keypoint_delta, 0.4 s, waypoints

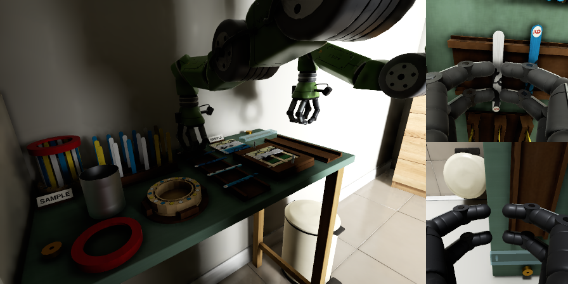R 322 210 777, 0 100 -1, -83 0 -55, 12, tips 18 -14 131, 18 14 130, -18 14 131, -18 -14 130. L -78 260 675, 0 100 0, 59 0 -81, 5, tips 18 11 130, 18 -11 131, -18 -11 131, -18 11 131. Base. Camera 280, -1 33 95, 100 4 0

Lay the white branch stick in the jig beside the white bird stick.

R501500500495499497502499503t500501499i500499500m500500500r500501500 L540457487496499505502499497t500497499i500505497m500505497r500495497 B500500500
